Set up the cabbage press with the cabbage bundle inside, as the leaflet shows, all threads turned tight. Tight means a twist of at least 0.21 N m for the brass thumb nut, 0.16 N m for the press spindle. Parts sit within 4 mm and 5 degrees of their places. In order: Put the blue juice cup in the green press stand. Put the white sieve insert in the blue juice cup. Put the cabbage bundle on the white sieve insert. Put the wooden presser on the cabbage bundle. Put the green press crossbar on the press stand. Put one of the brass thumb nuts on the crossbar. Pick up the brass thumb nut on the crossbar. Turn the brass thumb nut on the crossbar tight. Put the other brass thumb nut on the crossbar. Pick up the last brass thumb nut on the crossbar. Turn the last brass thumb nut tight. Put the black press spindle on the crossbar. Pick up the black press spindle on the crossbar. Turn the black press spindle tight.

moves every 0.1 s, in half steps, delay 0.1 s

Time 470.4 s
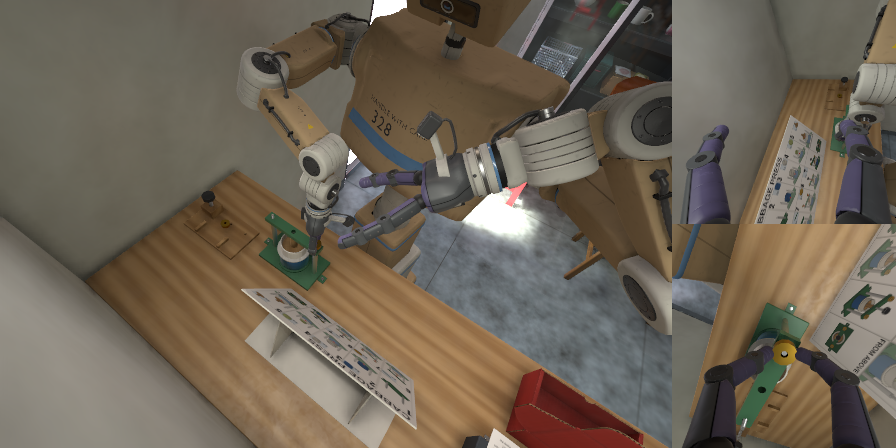C554 R502677366500600501480501402023t500480646i500520646e471585402 L516583321419558506525526593126t500575646i500426647e606570292

R501498504t500497500i500503500
hold
hold
Rt500498500i500501500
R500498502498492500500t500497500i500502500
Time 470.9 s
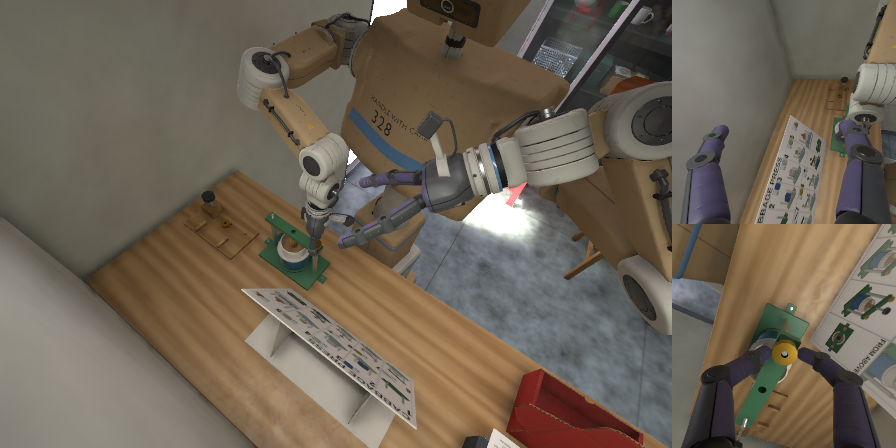C554 R502677366500600502480502402030t500477646i500523646e471585402 L516583321419558506525526593126t500575646i500426647e606570292

R500498502498452500500e504484497
R501498504500408500500
R501496504500384498500i500501501
R501498504502380498500
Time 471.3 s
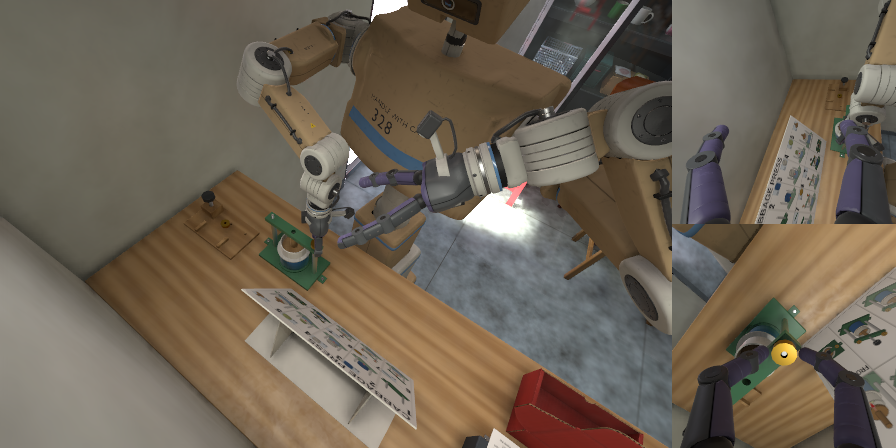C554 R503678366500600501524501403034t500474646i500525646e472582401 L516583321419558506525526593126t500575646i500426647e607570292

R499496504500378498500t500499500e513472496
R501496504500378498500
R501496504500376498500
R501498504500378500500e517472495
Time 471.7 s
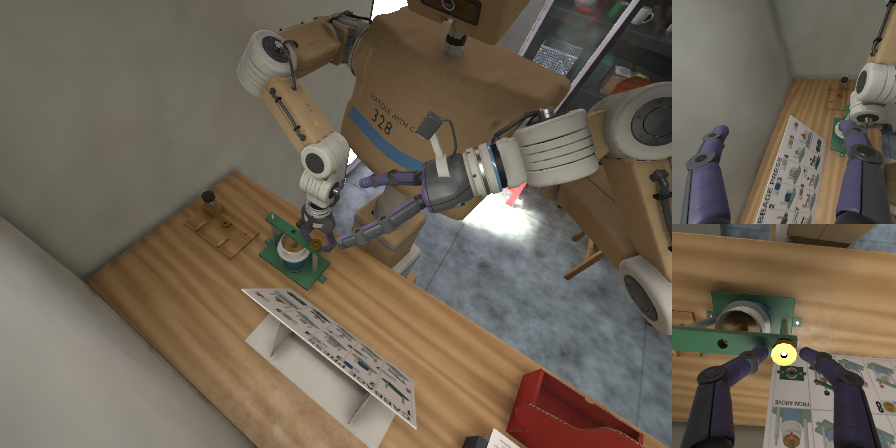C554 R503677366500600501590501456036t500474646i500526647e474577401 L516583321419558506525526593126t500575646i500426647e607570292

R499498504500380500500e513484496
R499498504500378498500e508496497
R500498502500378498500e500500500
R500496502500380498500e498502500
